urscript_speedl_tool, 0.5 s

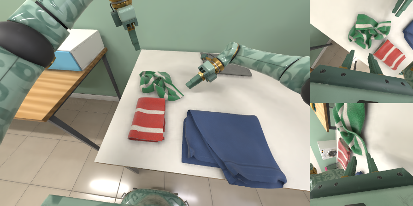R 174 349 390, -72 66 -20, 54 72 44, 30. L -79 180 451, 18 98 8, 34 1 -94, 42. Base. Head 6 51. Camera 407, 0 78 62, 100 0 0

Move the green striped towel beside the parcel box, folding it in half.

speedl(in_tool([-0.001, 0.008, 0.006, 0.07, 0.03, 0.10]), a=5) # right
rq_move(186) # right
speedl(in_tool([-0.007, 0.006, -0.005, -0.03, -0.02, 0.11]), a=5) # left
rq_move(159) # left
set_base([0.000, 0.000, 0.000])
set_head([0.00, 0.00])
